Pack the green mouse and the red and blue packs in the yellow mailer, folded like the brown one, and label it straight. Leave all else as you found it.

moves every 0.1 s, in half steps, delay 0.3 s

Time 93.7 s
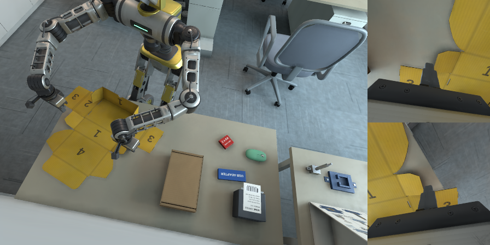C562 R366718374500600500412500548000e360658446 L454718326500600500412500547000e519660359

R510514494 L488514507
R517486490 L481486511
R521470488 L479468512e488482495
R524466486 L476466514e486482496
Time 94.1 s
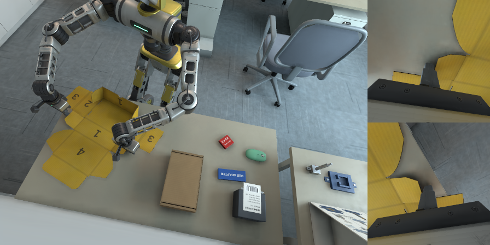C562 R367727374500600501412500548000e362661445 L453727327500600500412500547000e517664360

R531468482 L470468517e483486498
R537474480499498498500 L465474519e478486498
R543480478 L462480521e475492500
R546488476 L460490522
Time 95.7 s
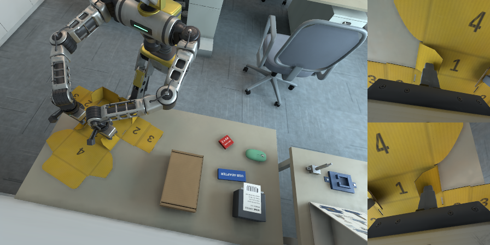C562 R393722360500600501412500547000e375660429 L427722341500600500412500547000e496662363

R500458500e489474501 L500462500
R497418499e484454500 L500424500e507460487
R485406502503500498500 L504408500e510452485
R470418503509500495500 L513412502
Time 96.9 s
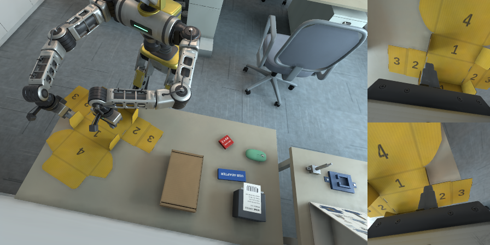C562 R382706360508599514412500547000e380651424 L439693344500600500412500547000e508651358

hold
hold
R496518505500500500540 L500500500500500500540
R494534510
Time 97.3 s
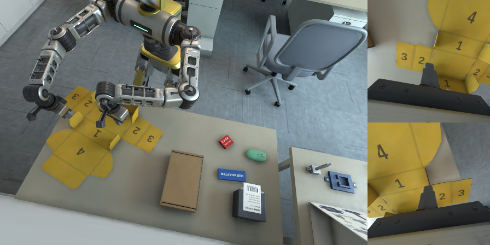C562 R382706360508599514412500547000e380651424 L445689345500600500412500547000e515649357

R496540509
R501536506
R503536505
R502532503
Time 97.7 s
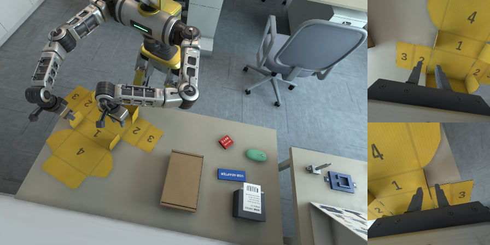C562 R381711361508599514412500547040e379653425 L445689345500600500412500547040e515649357

R502520503
hold
hold
hold
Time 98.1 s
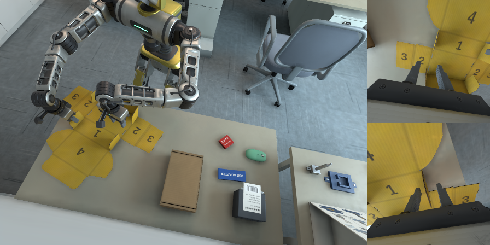C562 R381718362508599514412500547040e378657426 L445689345500600500412500547040e515649357

R499500498500502500460
hold
hold
R501500502
R501498502496500505500
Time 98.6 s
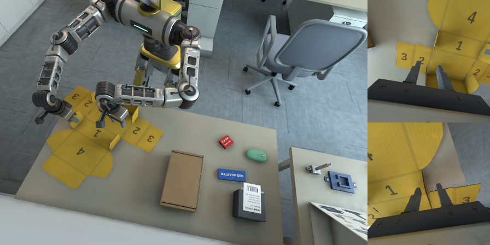C562 R381719362508599514412500548026e378658427 L445689345500600500412500547040e515649357

R503492505484500509500
R505490509476498514500e444496547 L496504497502500499500
R506490510474498515500e448492550 L490512494507500496500
R508492510474500515500 L488518491510500494500
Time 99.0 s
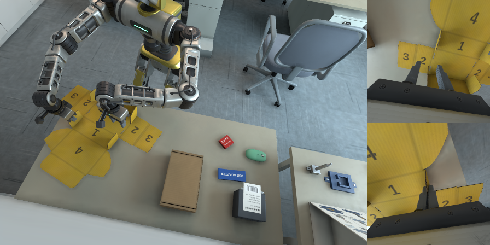C562 R382718362506599513412500548002e377658427 L445689344500600500412500547040e515649357

R508492510473500513500 L485518490510500494500
R508492510473500513500 L484518488510500494500
R508494510474500515500 L486518487510500494500
R508496510474500515500 L487518489510500494500
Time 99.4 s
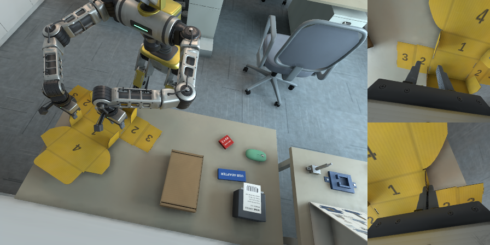C562 R383716364497600496412499548002e366657437 L444690344502600504412500547040e511649357

R509496511474498515500 L487518489510500494500
R507496512474498515500 L485518490509500495500
R507498512474500515500 L484518488509500495500
R507498512474500515500 L486518487510500494500
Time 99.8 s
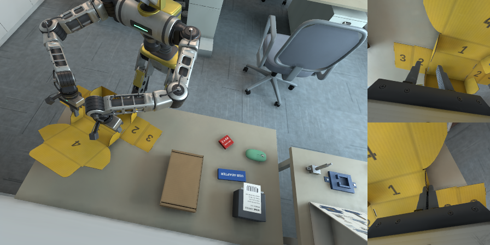C562 R385714367486596475412499548002e360657445 L440695341507599513412500547040e504650359

R509498511474500515500 L487516489510500494500
R508498510479500512500 L490520494507502496500
L497530504
L505540509500500500500
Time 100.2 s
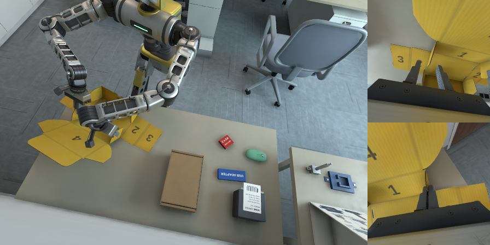C562 R386714369477588459412499548002e357659452 L438698338510597520412500547040e494651361

R499502498498500501500 L507542508
L505540509e512514498
L504540511
L504530507
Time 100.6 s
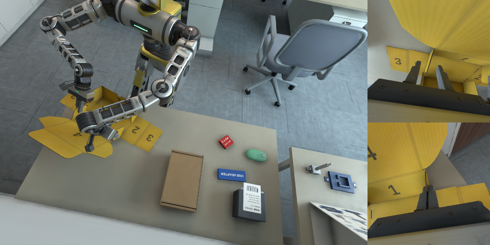C562 R387713371472582449412499548002e356661454 L437705338513596524412500548040e491653363

L502514503
hold
hold
hold
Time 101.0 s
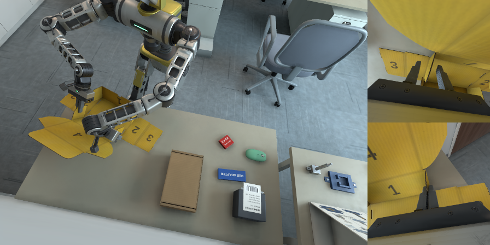C562 R387713371472581449412499548002e356661454 L438713340513596524412500548040e493657363

L500500500500500500460
hold
hold
hold
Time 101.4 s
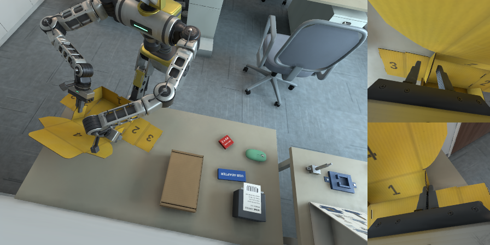C562 R387713371472581449412499548002e356661454 L438714341513596524412500548038e493657363

hold
hold
R495500503499502503540
R495500503499502503540
R500500500498500501522
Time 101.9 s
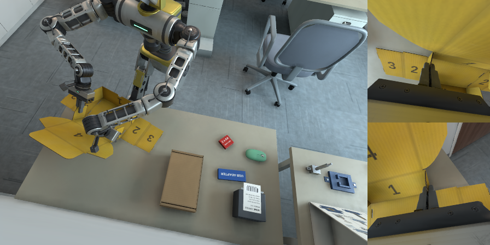C562 R388713371473581449412500547002e356661454 L437714341512596524412499548002e493657363

hold
R505484509
R514456529e490476508
R513438543502500495500
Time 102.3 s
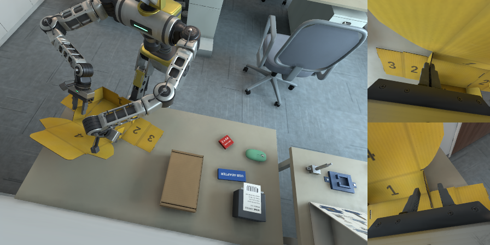C562 R387713371472581448412500547045e356661454 L438714341513596525412499547002e493657363

R501436555502500487500
R482444558504498479500 L501500502492500502500
R466458558507496471500 L504498507482500508500
R456464557507496467500 L506498510476500514500
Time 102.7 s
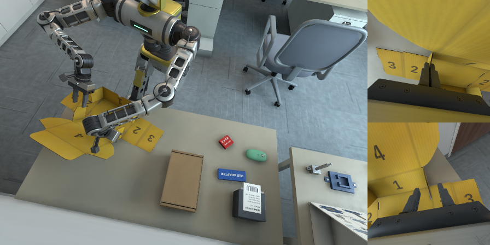C562 R389703378474582449412502547045e354657457 L438714341513596525412499547002e493657363

R454466558507496467500 L509500511474500515500
R453472556504496466500 L507502512474500515500
R449480552501498465500 L508502514473500513500
R446492546497498465500 L506502515475500512500
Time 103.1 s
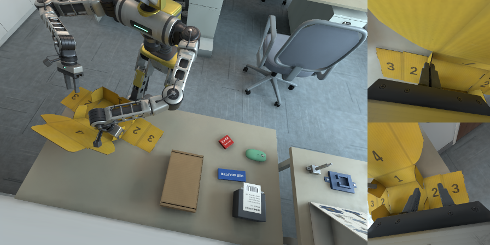C562 R382694391494587452413519546045e348651476 L439713342506599512412500547002e501658360

R446502539490498466500 L506502515476502514500
R443510534487498468500 L507504512474502515500
R442516532485498469500 L507504512474500515500e537502500
R443518529483500470500 L507506512475500512500e532500500
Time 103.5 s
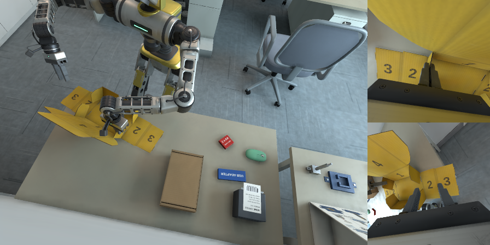C562 R370690402518585451420542543045e348648498 L440713345496600493412500547002e513659359

R442518528483500470500 L507506512475500512500e526504502
R454514521487500477500 L507506512476500514500
R480506509 L504508511476500514500
L505506509481500511500
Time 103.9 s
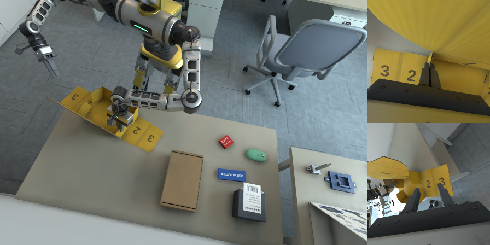C562 R357694408537572441433564537045e351647510 L442714348486595473412500547002e521660359

R502500499500500500500 L503504505
L500502500498500501500
hold
hold
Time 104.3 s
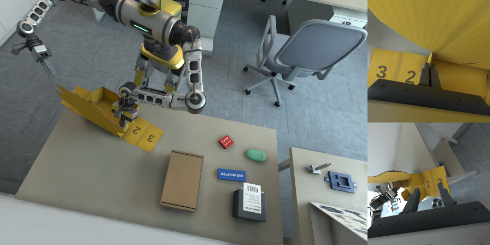C562 R353695410542567439438570534045e352647512 L443715350478589460412500547002e526662360

L503502498502500508500
L507502496507500517500
R499498498 L510502494512500521500
R499498498500498500500 L510502494511500519500
R499500498 L509502495511500519500
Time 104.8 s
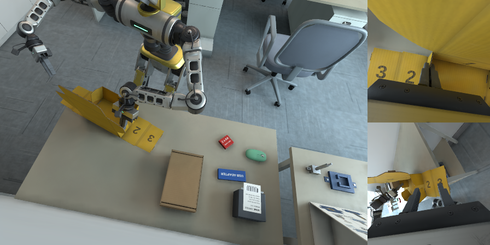C562 R353695410542567438438570534045e352647512 L443715351477588459412499547002e527663360

R499500498 L509504495511500519500
R499500498 L509504495509500520500
R503504496 L509504495509498520500
R521522488 L509506495512498521500
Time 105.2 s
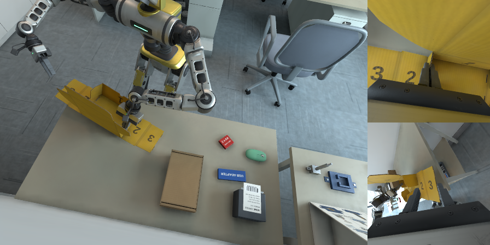C562 R353695410542567439437570533045e352647512 L445715349463587467414481547002e537663362

R540540478 L508506493511500519500
R549540473 L504504495506500510500
R552532471 L503502496502498503500
R555524472 L500502500
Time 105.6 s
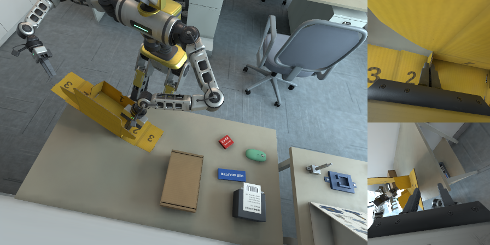C562 R355697409542567439437570533045e352648511 L447716348450582473418465545002e546664365

R553518473e494506476 L500502500500500500500
R538514481 L495502503495500491500
R519514489 L491500505491500480500e462494482
R510516494 L488500507488500475500e449492478
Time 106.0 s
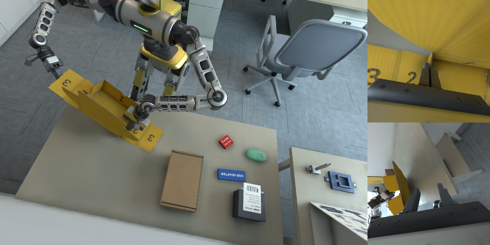C562 R366704403543567439437570533045e351651506 L448716348446580475420459544002e549664366

R509516495 L488500507486500476500
R509514495 L488500507487500477500
R509514495 L488500507488500475500
R510514494 L488500507485502474500
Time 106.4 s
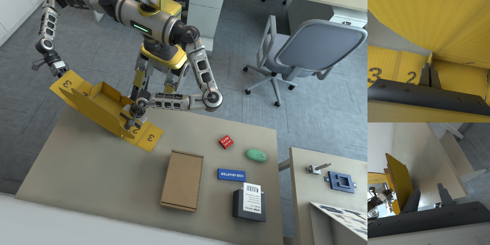C562 R372707400542567439437570534045e350652503 L446715349454584471416470545002e542663363

R512512493 L490500506486502476500
R523496487 L495500503491500484500
R533480482
R541476479
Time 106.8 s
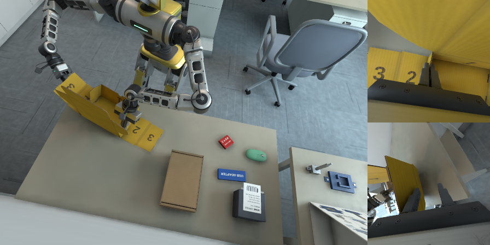C562 R374711399542567439437570533044e350653502 L444715350472588462412492547002e530663360

R543480478
R544486476
R544488476
R546490476
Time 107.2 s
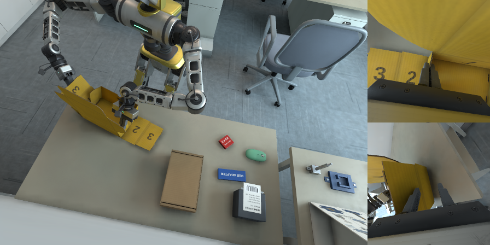C562 R381708395542567439437570534044e349654498 L443715351477588459412499548002e526663360

R545492475
R545494477e498502464
R543492478501500502500e499500462
R531496482505498513500e499494457
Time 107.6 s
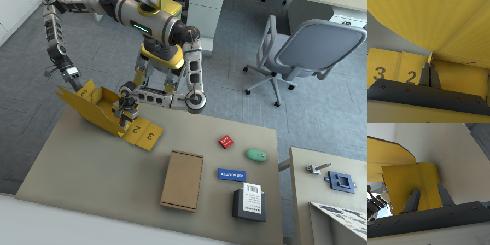C562 R389706391542567439437570534044e348655492 L443715351477588459412500548002e526663360

R516504491513498523500
R506506494517500530500
R504508495518500531500
R504510495518500531500
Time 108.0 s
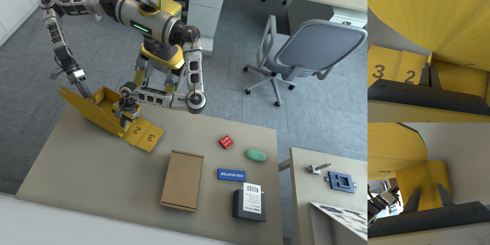C562 R398705386540570441434567535044e348655484 L443715350478588458412500547002e526663360

R505512497518500531500
R503512498517500531500
R503512498517500530500
R502510499511500519500
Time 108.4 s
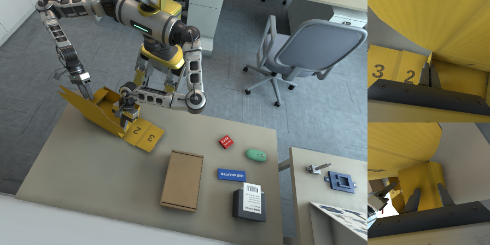C562 R399705385525582449423549541044e349652474 L443715350478588458411500547002e526663360

R502510499
hold
R502510499503500501500
hold
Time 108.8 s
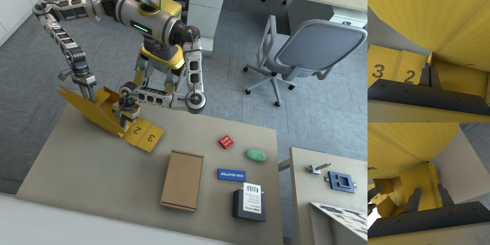C562 R400706385505591458414525545044e351650463 L443715350478588458412500547002e526663360

hold
L495500503501502502540
L495500503501502502540
L498500501500502500540
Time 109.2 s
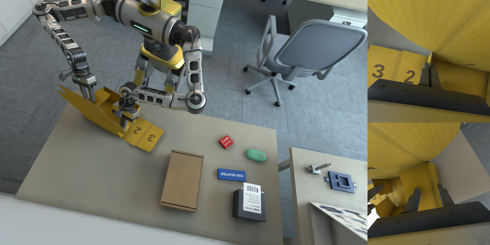C562 R400706385504591459414524545044e351650463 L443715350478588458411500547002e526663360

R499510503 L500500500500502500540
L500500500500500500540
L499500498500500500532
hold
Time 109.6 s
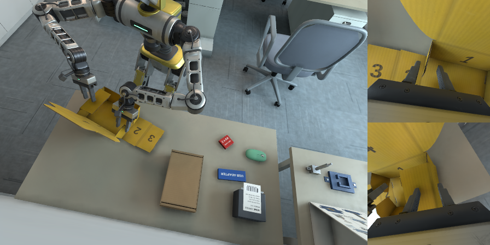C562 R400706385504591459414524545045e351650462 L443715351477588459412500547047e526663360

hold
L503496501
L510468510
L516442521499502498500
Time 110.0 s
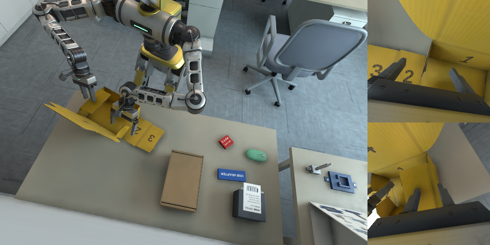C562 R400706385504591458414525545045e351650462 L443715351477588459412500548110e526663360

L514444522501520493500
L511462517504538486500e516464496
L506482510506548483500
L502494508506552483500
